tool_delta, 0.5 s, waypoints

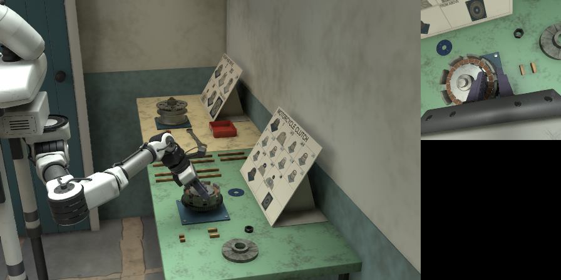R -24 753 1396, 57 82 11, 18 0 -98, 24. Base. Camera 848, 0 38 93, 100 1 0

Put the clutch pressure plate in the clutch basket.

R527564494492500511539 B500500500
